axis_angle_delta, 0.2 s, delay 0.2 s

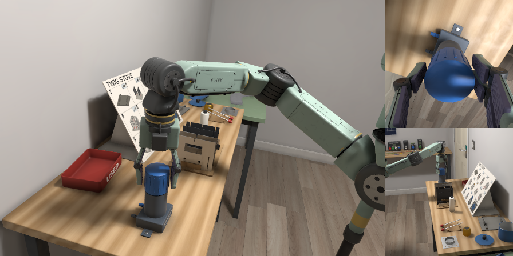R 758 -62 131, 0 0 -100, -100 -4 0, 67. Camera 752 477 514, -11 -90 -41, -99 8 10

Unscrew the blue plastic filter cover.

position: 0.0 0.1 0.0; rotation: 0.01 0.00 -1.00 30.0; gripper: 4.6
